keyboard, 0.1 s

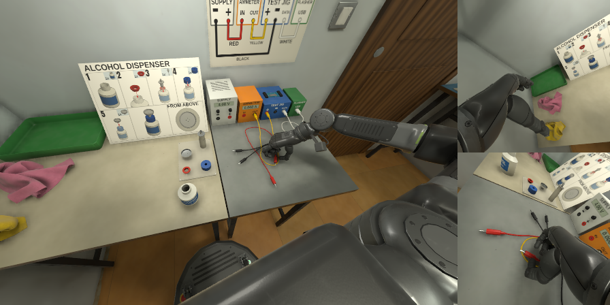R 204 504 365, -2 99 -10, -98 0 21, 14, tips 17 27 106, 17 68 108, 6 44 74, -10 40 66, -21 39 60. L -524 32 162, 0 100 0, 40 0 -92, 96, tips 15 12 123, 21 -106 124, 4 -106 125, -13 -107 122, -28 -104 102. Base. Head -24 48. Camera 512, 2 79 61, 100 -3 0

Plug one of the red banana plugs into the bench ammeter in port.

R> a2 f1
